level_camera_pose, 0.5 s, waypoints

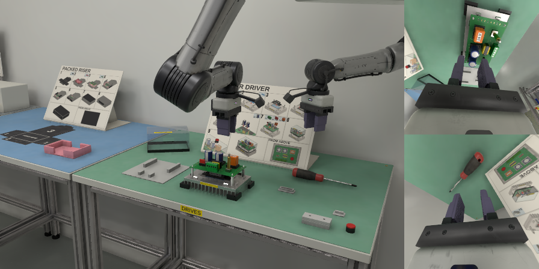R 363 317 1212, 0 100 0, -45 0 89, 35. L 79 321 1165, 0 100 0, -50 0 -87, 30. Base. Camera 1349, 0 28 96, 100 -1 0
R591579553500600500455500589035 L520580541500600500450500413030 B500500500

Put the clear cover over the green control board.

B537531453
